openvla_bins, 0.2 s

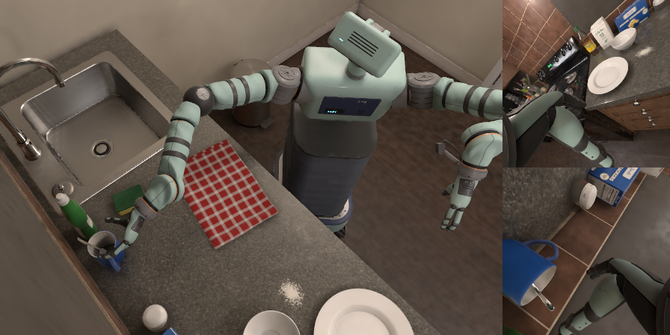R -377 182 1042, -95 21 21, 8 86 -51, 81, tips 13 -10 103, 17 89 104, 4 90 105. L 501 109 1036, -2 52 86, 22 -83 51, 81, tips 13 10 103, 18 -89 104, 3 -89 105. Camera 1159, 2 -51 -86

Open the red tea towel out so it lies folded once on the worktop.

132 126 125 128 128 128 255 128 128 128 128 128 128 128 128 128 128 128 128 128 128 128 255 128 128 128 128 128 128 128 128 128
